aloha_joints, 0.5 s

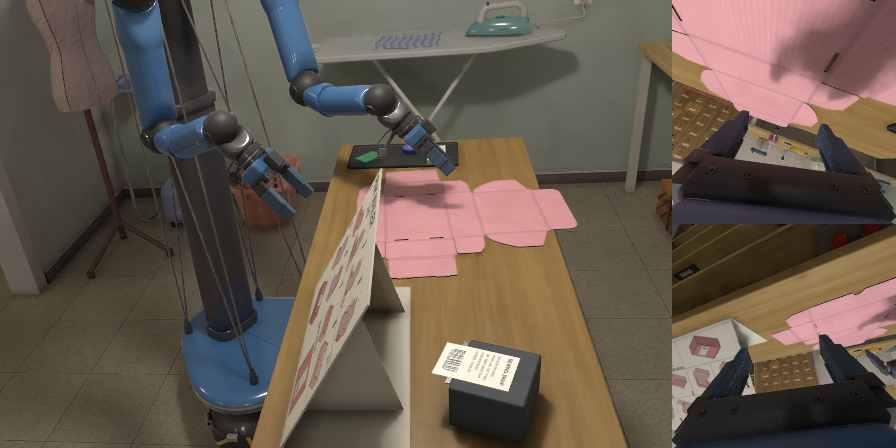R joints 10 -11 123 21 -74 -29, 496 -213 134, 65 23 -73, -35 94 -1, 94. L joints -15 12 91 -28 -69 58, 633 169 98, 62 29 -73, -59 79 -19, 94. Torso joints 770. Base. Camera 1396 -1093 749, -59 65 -48, 77 63 -10
[-0.262, 0.209, 1.583, -0.489, -1.211, 1.008, 1.00, 0.179, -0.189, 2.146, 0.367, -1.289, -0.513, 1.00, 0.770, 0.000, 0.000, 0.000]

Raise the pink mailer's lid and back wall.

[-0.057, 0.390, 1.256, -0.450, -1.049, 0.833, 1.00, -0.116, -0.022, 1.876, 0.278, -1.160, -0.406, 1.00, 0.770, 0.000, 0.000, 0.000]
